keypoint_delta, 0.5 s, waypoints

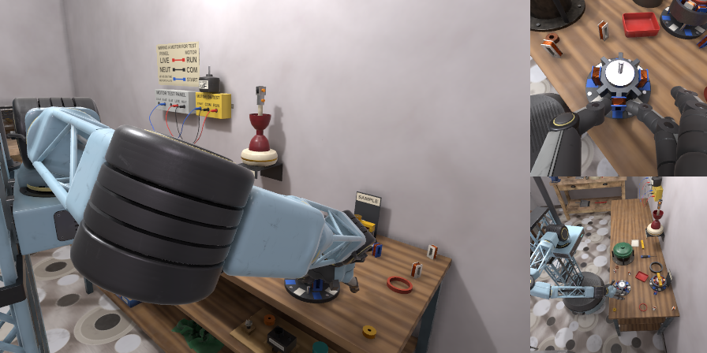R 161 512 757, -4 77 63, 100 -1 8, 20, tips 0 -23 175, 30 95 176, 0 20 177, -30 94 176. Base. Camera 583, 1 29 96, 100 -3 0

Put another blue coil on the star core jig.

R499498507515500502485500499t500517493i500500500m500473488r500501500 B500500500
